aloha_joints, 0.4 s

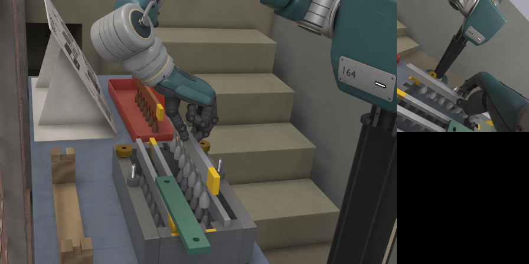R joints 112 19 -127 73 -24 95 57, 483 -49 171, -12 1 -99, -94 32 12, 3, tips 16 38 124, 24 56 126, 7 56 125, -10 43 56, -22 41 51. Torso joints 664. Base. Camera 968 573 549, -57 -70 -43, -80 59 10
[1.946, 0.327, -2.210, 1.273, -0.416, 1.663, 0.989, 0.03, 0.016, 0.038, 0.124, 0.024, 0.056, 0.126, 0.007, 0.056, 0.125, -0.010, 0.043, 0.056, -0.022, 0.041, 0.051, 0.664, 0.000, 0.000, 0.000]

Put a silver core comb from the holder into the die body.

[1.855, 0.336, -2.179, 1.267, -0.489, 1.623, 0.987, 0.00, 0.024, 0.081, 0.096, 0.018, 0.029, 0.111, 0.004, 0.033, 0.110, -0.011, 0.043, 0.056, -0.021, 0.041, 0.051, 0.664, 0.000, 0.000, 0.000]
